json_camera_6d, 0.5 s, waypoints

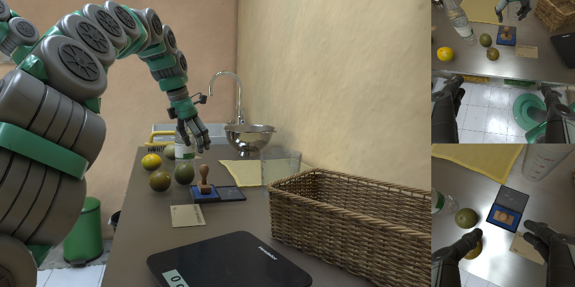R -62 2 922, 27 88 38, 59 16 -79, 69, tips 0 -44 146, 12 43 147, -12 42 147. L -367 -79 847, 55 78 31, 25 20 -95, 126, tips 0 75 145, 12 -74 147, -12 -74 147. Camera 350, 1 -98 -19
{"right": {"position": [-0.062, 0.002, 0.922], "rotation": [0.762, -0.440, 0.475, 0.587, 0.160, -0.794], "gripper": 0.069, "thumb": [0.000, -0.044, 0.146], "index": [0.012, 0.043, 0.147], "middle": [-0.012, 0.042, 0.147]}, "left": {"position": [-0.367, -0.079, 0.847], "rotation": [0.798, -0.596, 0.087, 0.252, 0.198, -0.947], "gripper": 0.126, "thumb": [0.000, 0.075, 0.145], "index": [0.012, -0.074, 0.147], "middle": [-0.012, -0.074, 0.147]}}

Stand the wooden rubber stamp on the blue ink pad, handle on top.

{"done": true}
